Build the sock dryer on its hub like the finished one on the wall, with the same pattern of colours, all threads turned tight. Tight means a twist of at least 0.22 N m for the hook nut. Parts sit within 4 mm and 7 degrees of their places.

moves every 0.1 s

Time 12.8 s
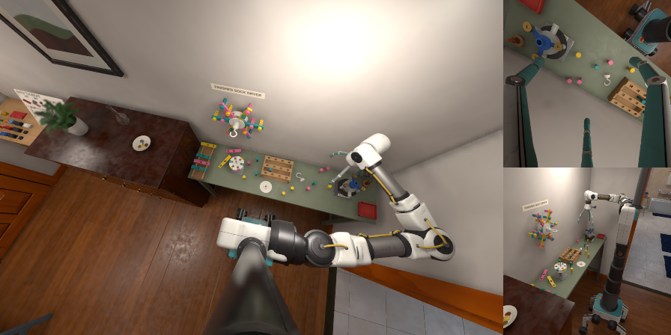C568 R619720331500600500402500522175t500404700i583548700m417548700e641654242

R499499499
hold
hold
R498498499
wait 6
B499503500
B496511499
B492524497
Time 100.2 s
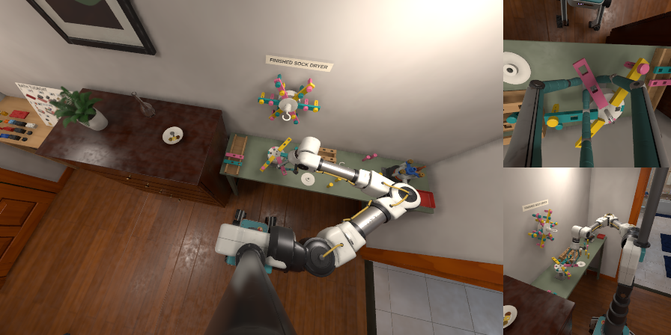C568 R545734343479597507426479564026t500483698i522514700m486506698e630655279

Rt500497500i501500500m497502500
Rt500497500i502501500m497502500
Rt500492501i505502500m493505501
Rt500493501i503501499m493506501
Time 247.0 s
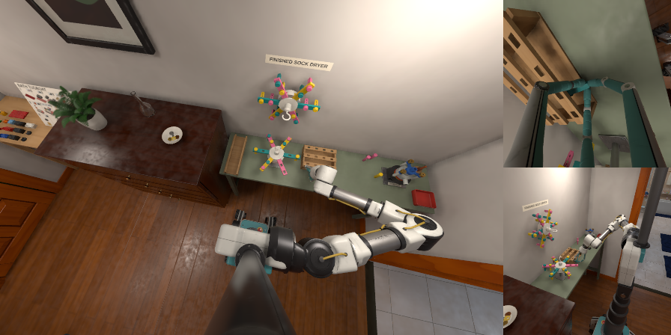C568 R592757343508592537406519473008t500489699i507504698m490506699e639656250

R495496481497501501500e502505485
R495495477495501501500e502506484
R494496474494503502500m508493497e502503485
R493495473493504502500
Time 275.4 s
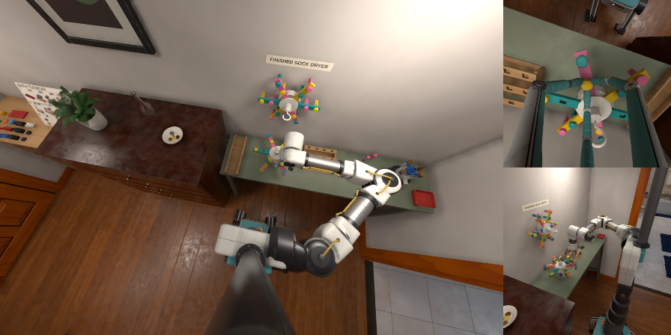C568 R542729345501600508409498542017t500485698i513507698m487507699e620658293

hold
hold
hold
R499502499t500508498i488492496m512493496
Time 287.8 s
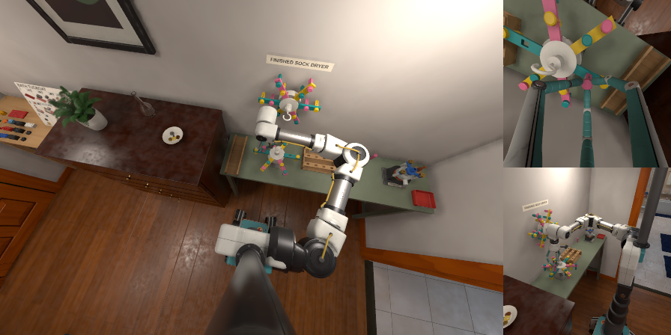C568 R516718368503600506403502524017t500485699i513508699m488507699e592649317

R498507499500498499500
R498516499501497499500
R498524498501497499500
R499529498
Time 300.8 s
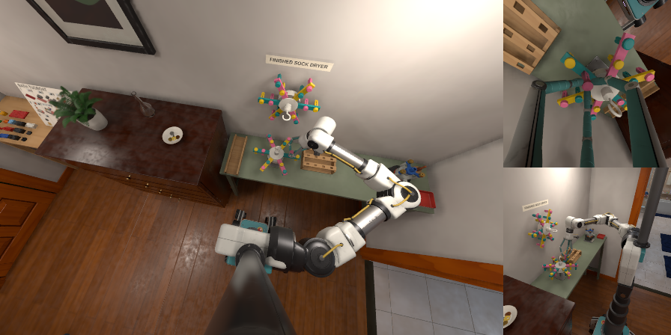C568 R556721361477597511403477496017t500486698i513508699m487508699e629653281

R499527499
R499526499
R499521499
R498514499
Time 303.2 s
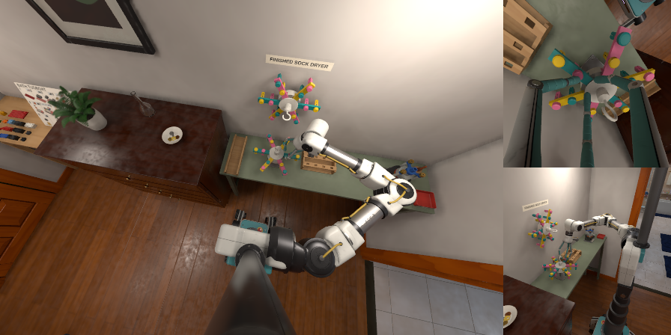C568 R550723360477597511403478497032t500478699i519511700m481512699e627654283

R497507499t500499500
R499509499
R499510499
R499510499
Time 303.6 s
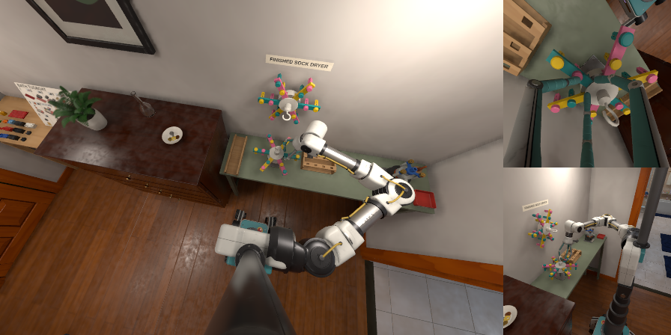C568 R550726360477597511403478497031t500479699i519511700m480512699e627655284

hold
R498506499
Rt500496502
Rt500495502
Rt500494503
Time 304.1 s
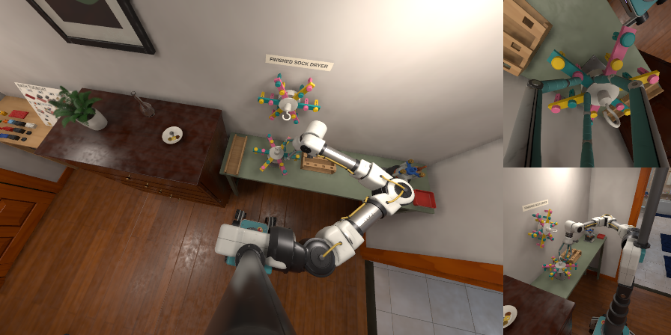C568 R550726361478597511402478497031t500480698i519511700m480512699e627656284

Rt500493503
R497501499
R498496499499499500500t500492503
R498485498500497500500
R498472497501493499500t500493502
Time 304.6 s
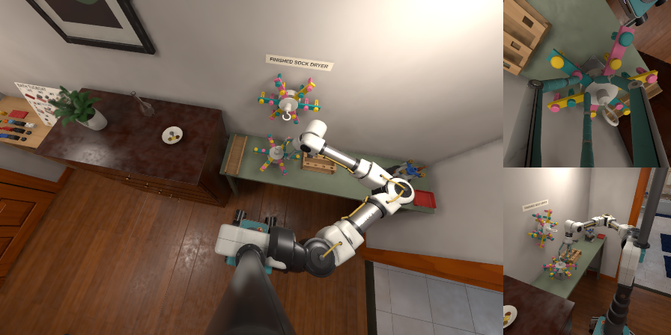C568 R550725360478597510402479496035t500474701i519511700m480512699e626655284

R497457493503485498500t500499500e501480498
R494447487505476496500t500503498i501501500m499500500e501473497
R490449474506468494500t500498498i506503500m494503500e502476495
R485458460506463493500t500491499i511506500m489506500e504479491
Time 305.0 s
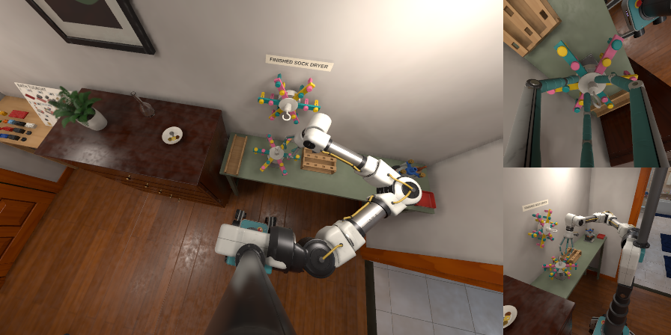C568 R549710357479597510405483473038t500474700i521513700m479512699e627648283

R485472458506463493500t500486500i514508500m486508500e504487491
R487482465505464494500t500489500i511506500
R491492478504470495500
R495497488503476496500
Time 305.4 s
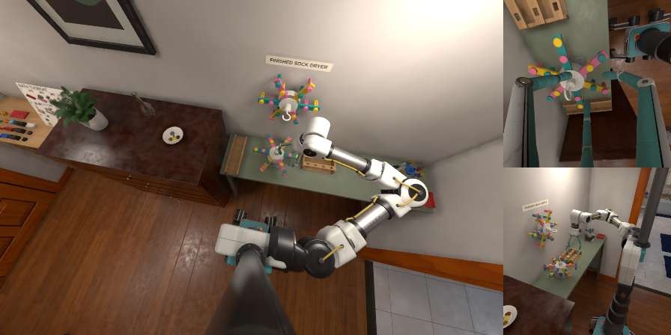C568 R545704345483598509424493436069t500459700i535520700m465520699e628645282

R497498495502485497500m499501500
R498499497
R498499498500497499500
hold
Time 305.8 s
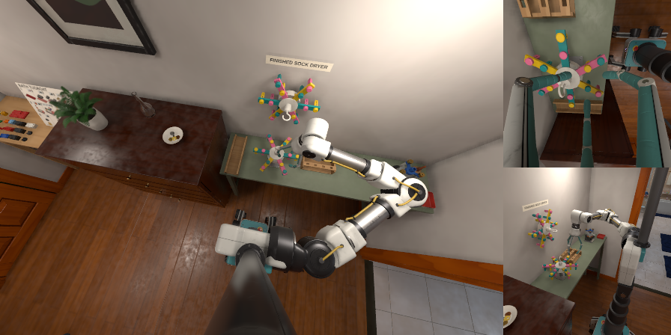C568 R544703344484598509433496426070t500459700i536520700m464521699e627645283

hold
hold
hold
hold
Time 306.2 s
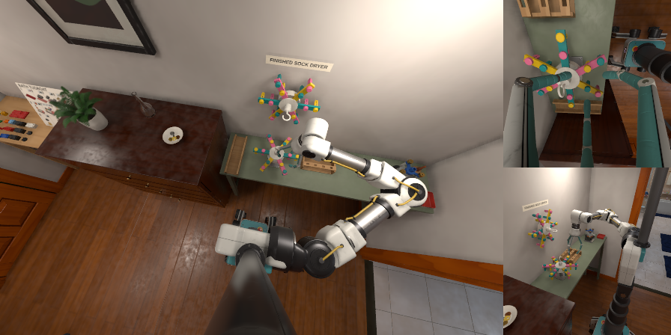C568 R544703344484598508433496426070t500459700i536520700m464521699e627645283

hold
hold
hold
hold
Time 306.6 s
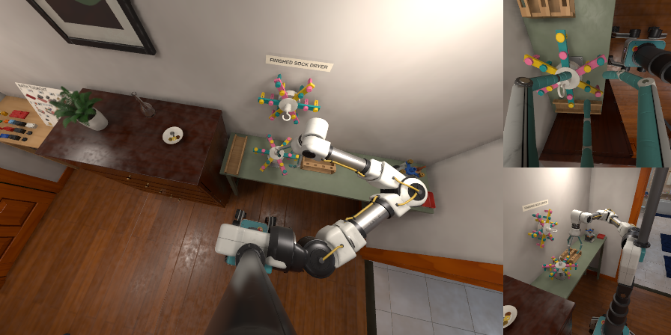C568 R544703344484598508433496426070t500459700i536520700m464521699e627645283

done
